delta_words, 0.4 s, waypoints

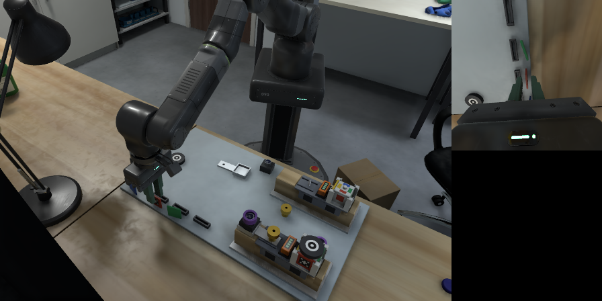R -167 623 539, 0 100 0, -56 0 -83, 18. Base. Camera 1425, 1 66 75, 100 -2 0

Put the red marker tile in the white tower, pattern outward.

R right 0 cw 1 close 6 B500500500
